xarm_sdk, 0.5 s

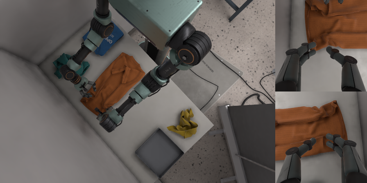R 491 -54 70, 1 55 -84, 100 -2 0, 26, tips 0 -22 146, 12 21 147, -12 21 147. L 524 101 95, -1 -34 -94, -100 2 0, 27, tips 0 22 145, 12 -22 147, -12 -22 147. Base. Camera 383 246 1322, -8 -7 -99, -69 73 0
right.set_servo_cartesian([490.9, -54.2, 70.0, 179.8, -33.0, 88.9])
right.set_gripper_position(175)
right.move_thumb(0.0, -22.1, 145.8)
right.move_index(11.5, 20.8, 146.8)
right.move_middle(-11.5, 21.3, 146.5)
left.set_servo_cartesian([524.4, 100.7, 94.9, 180.0, -19.9, -91.2])
left.set_gripper_position(182)
left.move_thumb(0.0, 22.4, 145.2)
left.move_index(11.5, -21.7, 147.1)
left.move_middle(-11.5, -21.7, 147.0)
base.move(0.0, 0.0, 0.0)

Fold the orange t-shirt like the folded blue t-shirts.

right.set_servo_cartesian([490.4, -58.3, 77.3, 180.0, -33.1, 88.8])
right.set_gripper_position(180)
right.move_thumb(0.0, -22.9, 145.9)
right.move_index(11.5, 20.6, 147.0)
right.move_middle(-11.5, 21.6, 146.6)
left.set_servo_cartesian([525.7, 100.8, 93.8, 180.0, -19.9, -91.2])
left.set_gripper_position(175)
left.move_thumb(0.0, 22.3, 145.2)
left.move_index(11.5, -19.7, 146.1)
left.move_middle(-11.5, -20.7, 146.0)
